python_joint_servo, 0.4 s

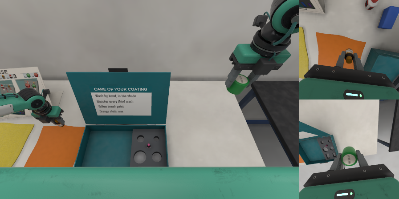R joints 131 62 -118 130 -70 85 -117, 420 -273 465, 0 0 -100, 0 -100 0, 47. L joints 78 75 -114 105 76 -57 35, 457 473 123, 1 0 -100, 1 -100 0, 27. Torso joints 808. Base. Head 0 54. Camera 127 0 789, 58 0 -82, 0 -100 0
right.servo_j([2.292, 1.077, -2.060, 2.270, -1.225, 1.488, -2.043])
right.gripper.move(0.047)
left.servo_j([1.365, 1.310, -1.982, 1.834, 1.323, -0.995, 0.616])
left.gripper.move(0.027)
torso.move(0.808)
base.move(0.000, 0.000, 0.000)
head.move(-0.002, 0.951)

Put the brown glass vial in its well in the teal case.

right.servo_j([2.289, 1.074, -2.061, 2.265, -1.225, 1.487, -2.046])
right.gripper.move(0.039)
left.servo_j([1.388, 1.309, -2.028, 2.056, 1.192, -1.044, 0.867])
left.gripper.move(0.019)
